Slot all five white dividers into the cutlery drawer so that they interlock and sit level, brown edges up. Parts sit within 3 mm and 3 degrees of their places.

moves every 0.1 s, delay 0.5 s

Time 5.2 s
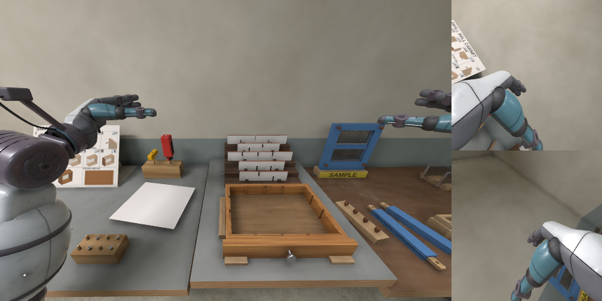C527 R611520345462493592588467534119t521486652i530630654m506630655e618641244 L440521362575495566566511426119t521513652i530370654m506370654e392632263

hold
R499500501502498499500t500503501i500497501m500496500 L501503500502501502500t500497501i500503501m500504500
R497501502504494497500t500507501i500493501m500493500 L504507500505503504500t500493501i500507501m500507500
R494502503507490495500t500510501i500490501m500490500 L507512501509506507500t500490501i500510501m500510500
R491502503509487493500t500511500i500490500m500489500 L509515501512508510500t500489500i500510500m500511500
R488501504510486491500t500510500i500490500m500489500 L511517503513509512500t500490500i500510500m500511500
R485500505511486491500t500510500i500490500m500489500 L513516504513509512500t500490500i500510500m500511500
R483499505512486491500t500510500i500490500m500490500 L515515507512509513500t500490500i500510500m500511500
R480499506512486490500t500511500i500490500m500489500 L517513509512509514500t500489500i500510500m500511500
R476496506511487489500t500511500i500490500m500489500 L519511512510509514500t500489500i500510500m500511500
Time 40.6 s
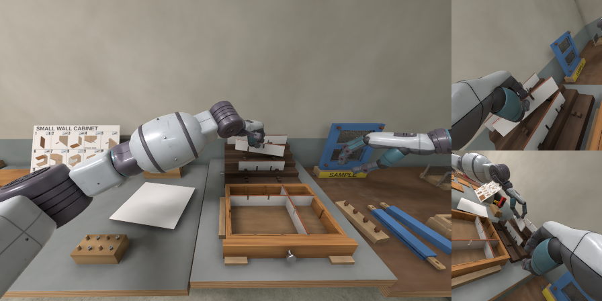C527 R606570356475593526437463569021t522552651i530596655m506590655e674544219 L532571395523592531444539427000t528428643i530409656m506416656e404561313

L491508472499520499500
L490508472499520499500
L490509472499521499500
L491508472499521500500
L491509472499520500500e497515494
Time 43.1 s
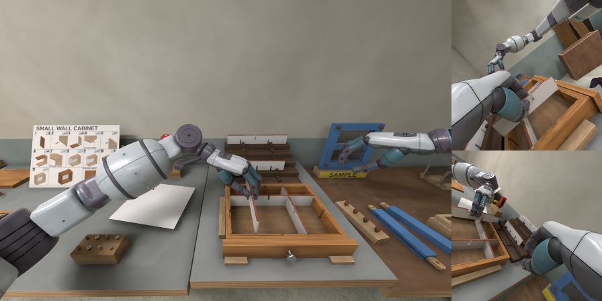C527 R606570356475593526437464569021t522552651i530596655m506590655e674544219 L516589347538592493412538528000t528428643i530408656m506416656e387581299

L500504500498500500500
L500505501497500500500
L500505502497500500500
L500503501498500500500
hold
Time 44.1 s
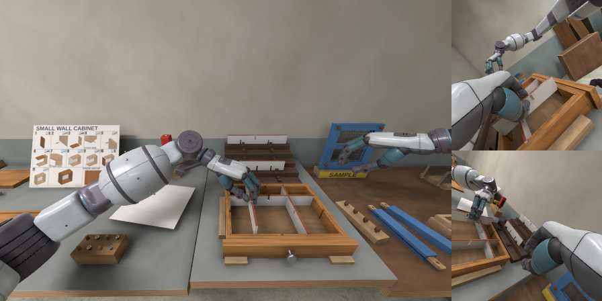C527 R606570356475593526437464569021t522552651i530596655m506590655e674544219 L516594347538592490412539527000t528428643i530408656m506416656e388584298

L500516500e499504498
L500515500
L500510500
hold
hold
Lt497513507i500498500m500494500
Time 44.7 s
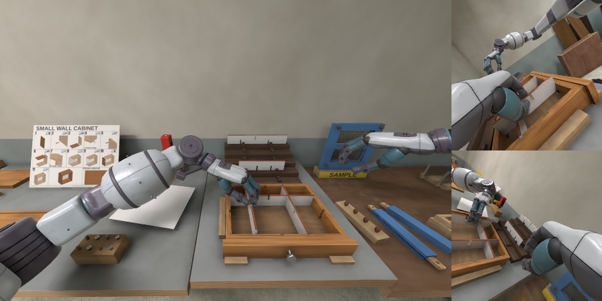C527 R606570356475593526437464569021t522552651i530596655m506590655e674544219 L516599347538592489412539526000t528428643i530408656m506416656e388586297

Lt496516508i500496500m500495500
Lt495516507i500496500m500495499
Lt496515505m500497500
Lt498508502i500499499
Lt499503501i500499499m500499500
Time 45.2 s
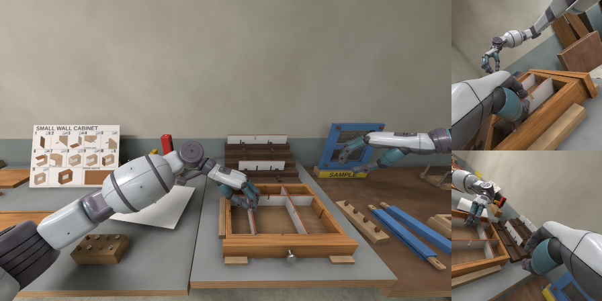C527 R606570356475593526437464569021t522552651i530596655m506590655e674544220 L516603347538592489412539526000t528428643i530408656m506416656e388588297

Lt500499500m500500499
Lt501496499i500500499
Lt502494499
Lt501498500
Lt500502500
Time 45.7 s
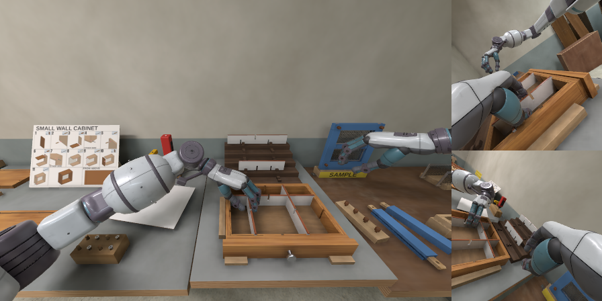C527 R606570356475593526437464569021t522552651i530596655m506590655e674544220 L516603347538592489412539526021t522448652i530404656m506410655e388588297

Lt499503501
L500498500t499503501
L500490500
L500480501
L501468502500499500500
L503463505500497500500e501479508
L506468516500491500500
L509478527500484500500
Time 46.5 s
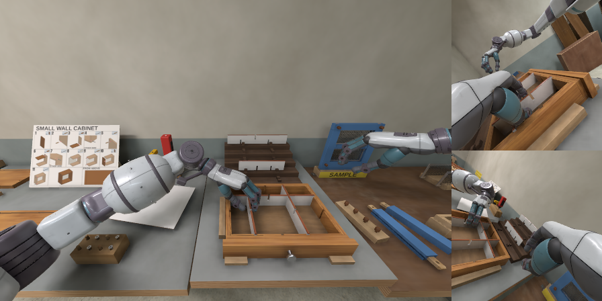C527 R606570356475593526437464569021t522552651i530596655m506590655e674544219 L516603347538592489412539526020t523447652i530404655m506410654e388587297

L511486532499481500500
L512489534500480500500
L513490534501480500500e501483506
L513490534501479500500e502482507
L512490534501480500500e503481507
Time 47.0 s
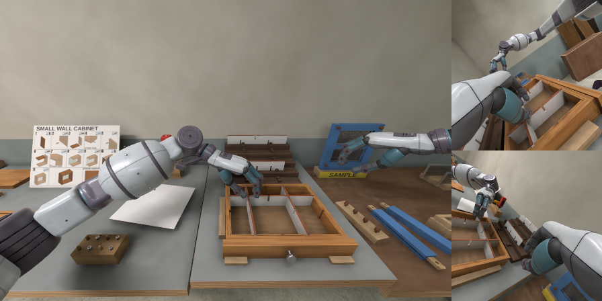C527 R606570356475593526437464569021t522552651i530596655m506590655e674544220 L517589350538592491410539521020t522448652i530404655m506410654e388580300

L512491534501480499500e504481507
L512490534501480499500e506480508
L512490534501479500500
L513490534501479500500
L513491534501480500500
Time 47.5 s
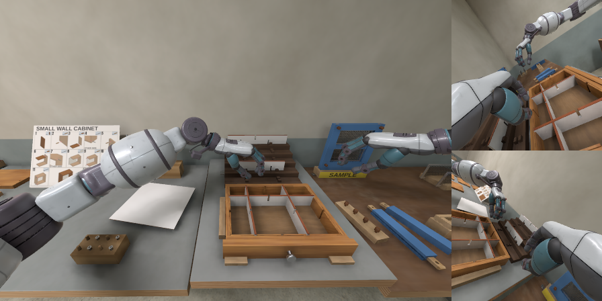C527 R606570356475593526437464569021t522552651i530596655m506590655e674544220 L523582367538592503408538489020t522448652i530404655m506410654e390572303

L513491534501480500500
L513490534502479500500
L513490534502479501500
L513491534501480501500
L514490534501480500500e533490513
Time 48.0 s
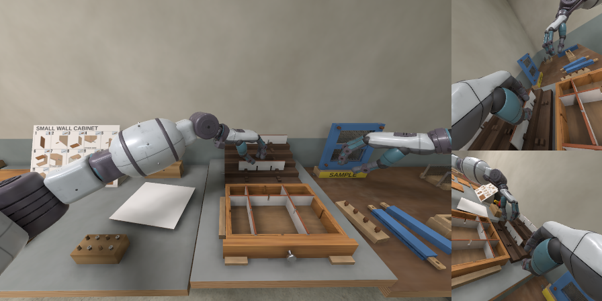C527 R606570356475593526437464569021t522552651i530596655m506590655e674544219 L530577385535592516418538458020t522448652i530404655m506410654e394562308

L514491535501479500500e536490513
L514490535502479500500e538490512
L514491534501480501500
L514490534501480501500
L513491534501480501500
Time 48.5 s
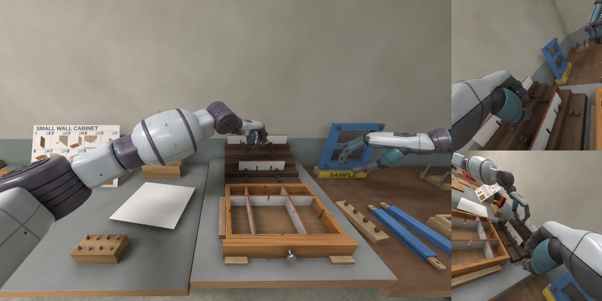C527 R606570356475593526437464569021t522552651i530596655m506590655e674544220 L536572403527592527437538433020t522448652i530404655m506410654e407556314

L511492529502482501500
L509494523502486501500
L505498513501492501500
hold
hold
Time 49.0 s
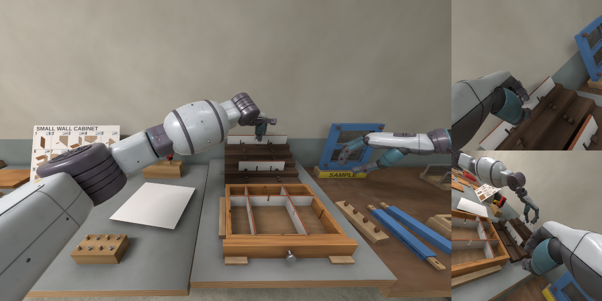C527 R606571356475593526437464569021t522552651i530596655m506590655e674544220 L542567421516593534463538415020t522448652i530404655m506410654e427550320

hold
L500500500
hold
L501500500
hold
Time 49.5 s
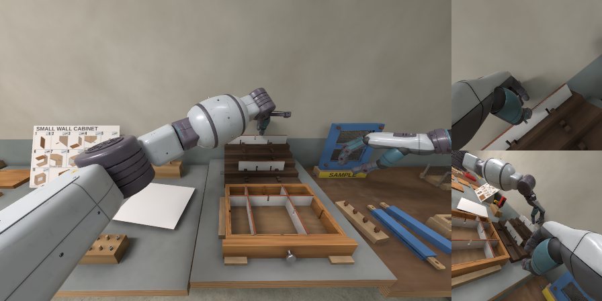C527 R606571356475593526437464569021t522552651i530596655m506590655e674544220 L546565430508592537480538410020t522448652i530404655m506410654e441547322

hold
hold
L500512500500499500500e499503500
L500523500e498508500
L500529500
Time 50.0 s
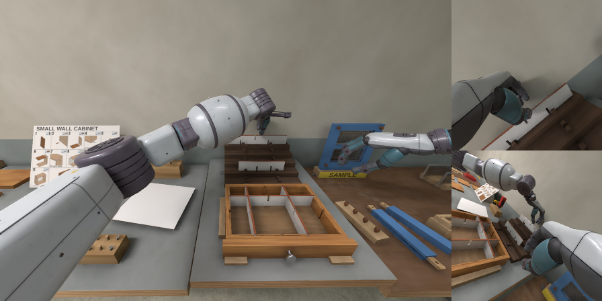C527 R606571356475593526437464569021t522552651i530596655m506590655e674544219 L546565430508592538480539410020t522448652i530404655m506410654e441547322

L500524500
L500515499
hold
hold
L500500500
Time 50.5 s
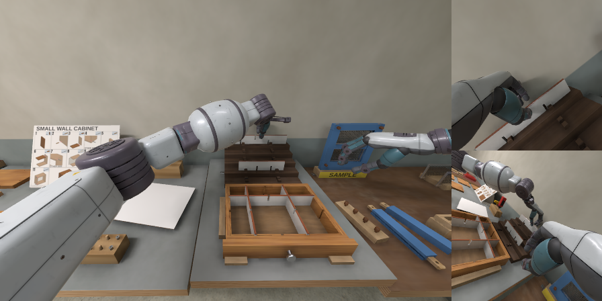C527 R606570356475593526437464569021t522552651i530596655m506590655e674544220 L546570430508592538481539410020t522448652i530404655m506410654e441548322

hold
hold
hold
L499500500
hold
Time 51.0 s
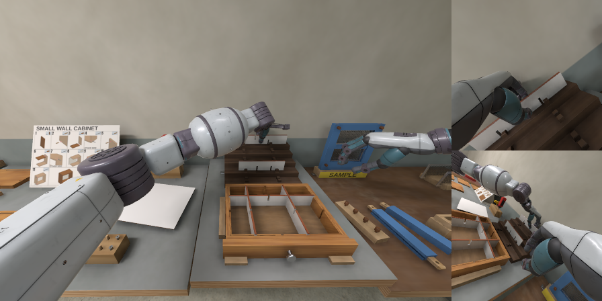C527 R606570356475593526437464569021t522552651i530596655m506590655e674544220 L546575430508592538481539410020t522448652i530404655m506410654e440552322

hold
hold
Lt503487495i500506500m499505501
Lt503483493i500505501
Lt503485493i500505501m500505500
Lt502490494i500505500m500506499
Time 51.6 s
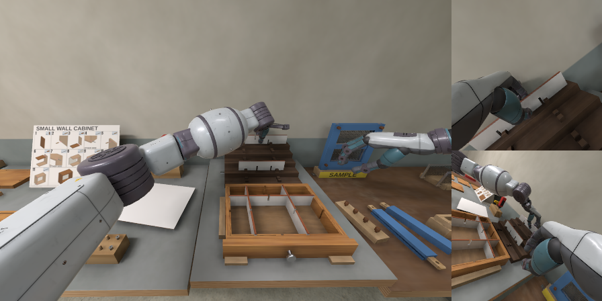C527 R606570356475593526437464569021t522552651i530596655m506590655e674544219 L546575430508592538481539410020t522448652i530404655m506410654e440552322

Lt502491494i500507500m500507499
Lt503489492i500508499
Lt503486491m500508498
Lt503485490m501509497
Lt501486491
hold
L500500500
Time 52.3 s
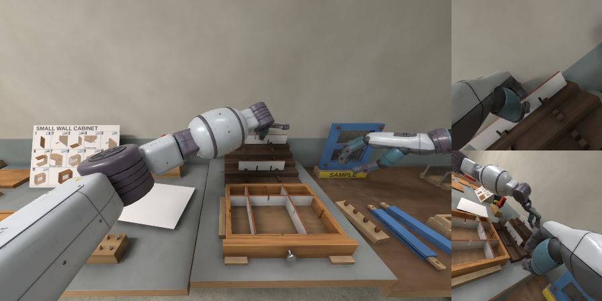C527 R606570356475593526437464569021t522552651i530596655m506590655e674544219 L546576430508592538481539410000t526432645i530410656m505416655e440552322

hold
L500499500
L500491500
L500482499
L500472495e498484500
L500469488e495482500
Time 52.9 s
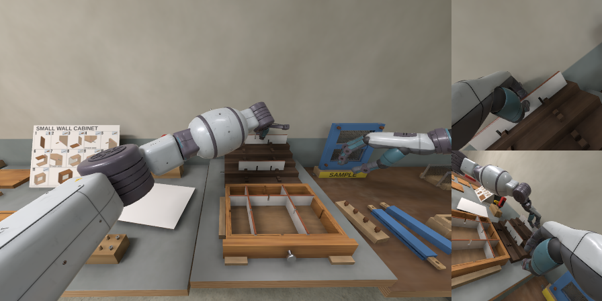C527 R606570356475593526437464569021t522552651i530596655m506590655e674544219 L546576430508592538481539410000t527430643i530410656m506416656e440552322

L500477471501500500500e485490499
L500492454e475501497
L500503444500501500500e471506496
L499507443500501500500e474507496
L500511443e478509496
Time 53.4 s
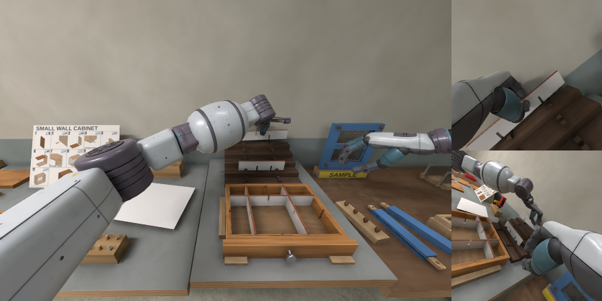C527 R606570356475593526437464569021t522552651i530596655m506590655e674544219 L546568429508592538481539410000t527430643i530410656m506417656e440549322

L501513443e482510496
L501515443499501501500e484511496
L500515444500501501500e485510496
L500516444e489509497
L500516444499501500500e492509497
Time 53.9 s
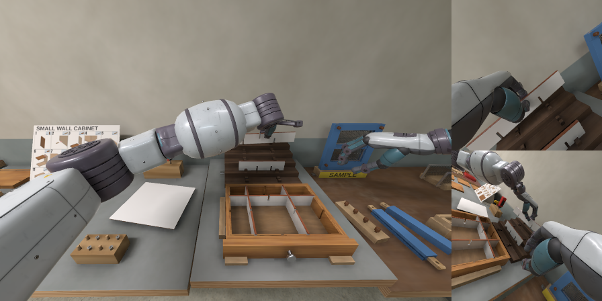C527 R606570356475593526437464569021t522552651i530596655m506590655e674544219 L545565405509591539481541411000t527429643i530410656m506417655e429549321

L501515443499501501500e495509498
L501515443500501501500e498509499
L501515443500501501500e501509500
L500515444e503510500
L500515444e506510501
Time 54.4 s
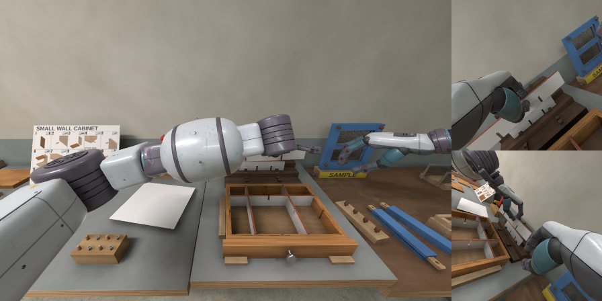C527 R606570356475593526437464569021t522552651i530596655m506590655e674544219 L545572376509591540480541411000t527429643i530410656m506417655e421554319

L500516447499501501500e508509501
L501516462
L501515480
L501511493
L501504499500500500500
